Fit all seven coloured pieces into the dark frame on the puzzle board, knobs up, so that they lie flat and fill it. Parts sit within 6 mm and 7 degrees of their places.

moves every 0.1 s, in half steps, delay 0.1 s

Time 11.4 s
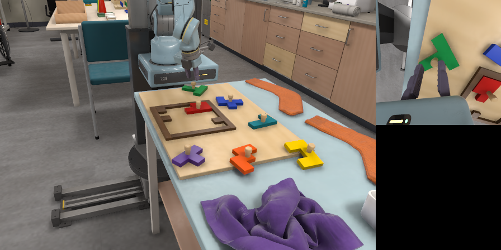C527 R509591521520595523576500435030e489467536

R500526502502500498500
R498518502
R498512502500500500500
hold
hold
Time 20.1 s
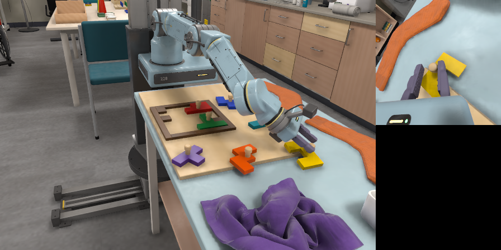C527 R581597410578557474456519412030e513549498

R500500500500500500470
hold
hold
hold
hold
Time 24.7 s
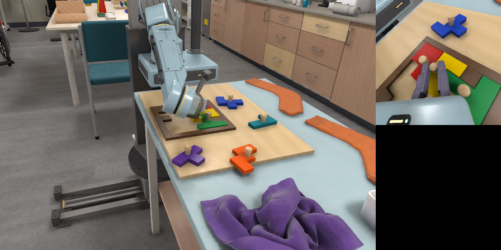C527 R515595469539545580590501456016e476527493

R498504500500500498509
hold
hold
R502496500498498500500
R504484501
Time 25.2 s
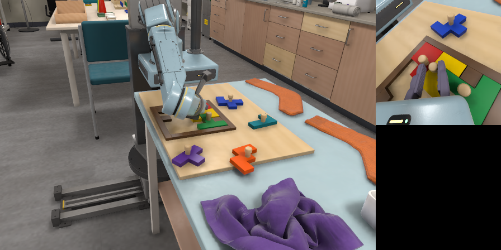C527 R515596469539545580590501456025e476528493

R509468506493490503500
R510456512487478506500
R515458521476464508500
R517476527470454507500
R523490531464446506505
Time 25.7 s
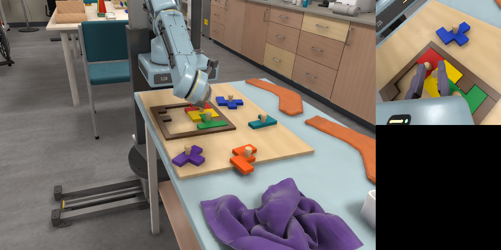C527 R517588472524555580596500471025e481517496

R523500531463444504500
R521504528464444500500
R523504529462442495500e531438540
R526504527463444491500
R526504527466446488500
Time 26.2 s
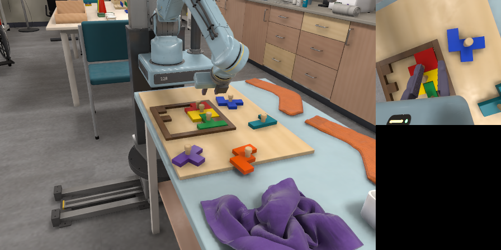C527 R523587480486580558597500523030e493500506

R530504526466446484500
R530502526467444480500
R530502526472446477500
R534502526474446473500
R534504526477446471500
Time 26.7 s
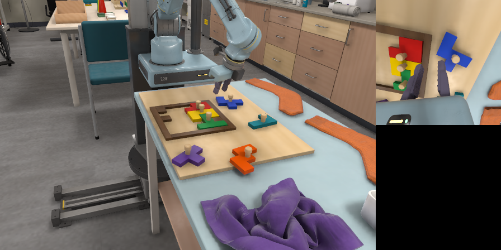C527 R531588487480596520572500569030e496485517

R530510526481450472500
R527512521486460475500
R520508514493474482500
R509506508496486491500
hold
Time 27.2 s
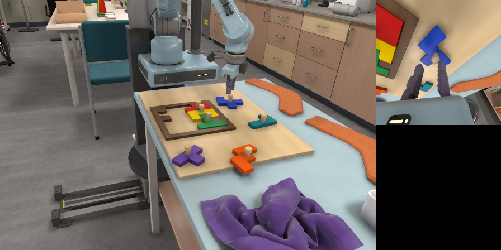C527 R539591493498600500538500593030e493479522

hold
hold
R500510500
R500522500502500500500e499516484
R500528500
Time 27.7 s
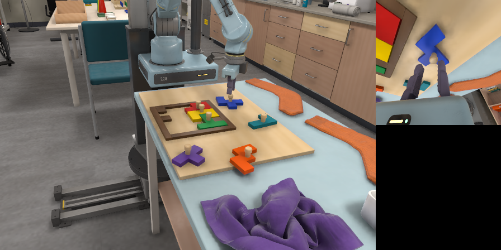C527 R539591494500600499536501593030e493480522

R500526498
R500520498
R499512496
hold
hold
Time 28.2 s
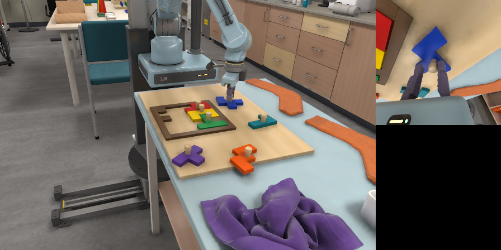C527 R539598493500600500536500593030e494484518

R500500500500500500470
hold
hold
hold
hold
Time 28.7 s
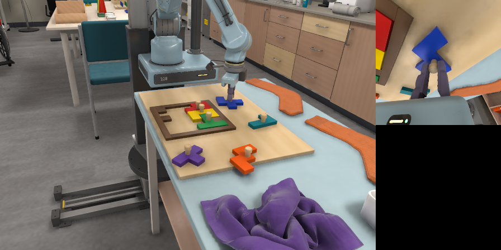C527 R539598493500600500536500593017e494484518

hold
hold
hold
R498488498
R493474493500498500500
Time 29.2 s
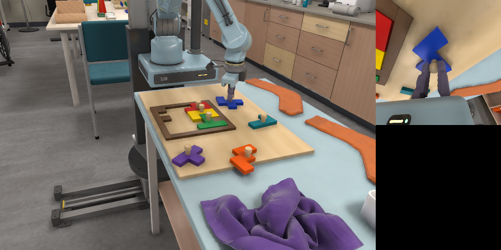C527 R539598493500600500536500593016e494484518

R480454476500496500500
R467442459500494500500
R451452443500492500500
R441470431500488500500
R436488426500488500500
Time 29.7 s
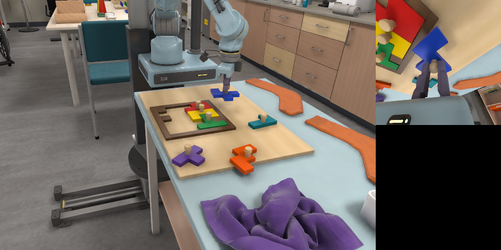C527 R533587487500600500532500595016e485479520

R433496423500488500500
R434500423500488500500
R436502426500488500500
R438502428500490500500
R441502433500490500500
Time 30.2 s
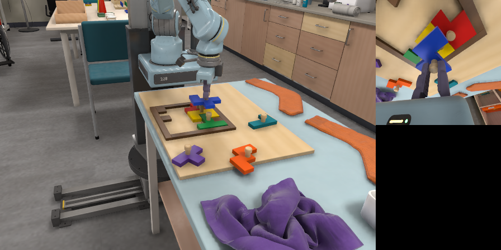C527 R514585464500600500520500598016e472485514

R454506449500492500500e471528481
R470510464498494500500e478524484
R485510481
R495508495
R500504500
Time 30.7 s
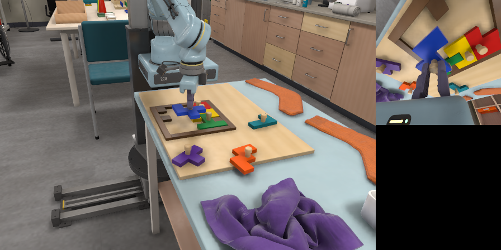C527 R503587452500600500514500599016e466492509

hold
hold
hold
R500510500
R500520500
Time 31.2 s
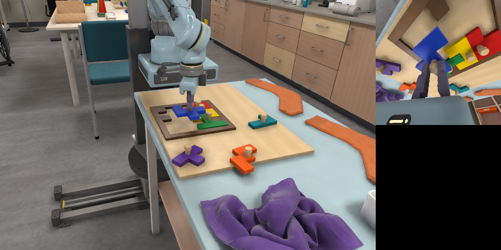C527 R503587451500600500514500599016e466492509

R500526500
R500528500
R500526500
R502520500
R502516500
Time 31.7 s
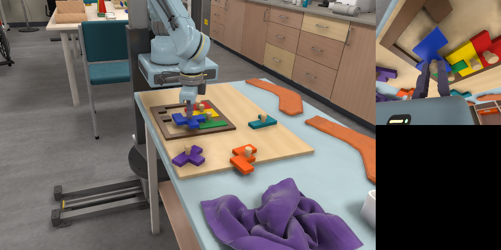C527 R503594451500600500514500599016e466496507

R500514500
R500512500
R502510500500498500500
R502506500
hold
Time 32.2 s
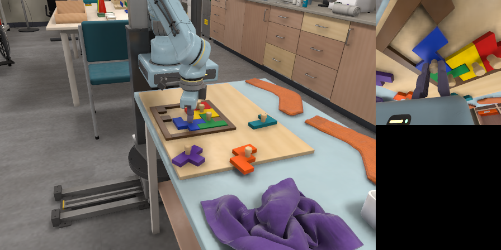C527 R503598451500600500513500599016e467498506

hold
R500502500500500500510
R500502500500500500509
hold
hold
R500496502
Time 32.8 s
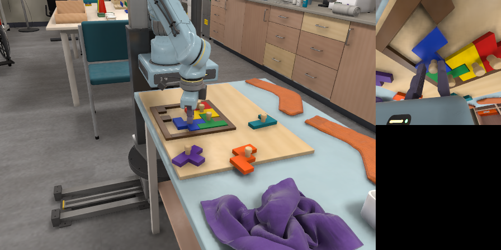C527 R503598452500600500513500599025e467498505

R499484504
R501470504500500502500
R502458498500498502500
R510462488501490504500
R519476473502478511500
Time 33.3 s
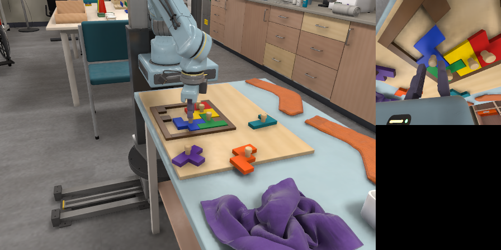C527 R503593452499600500512500599025e467494508

R532492457501464516505
R541498440498452522500
R547500431495446526500
R550500428493444525500
R550500426490442525500
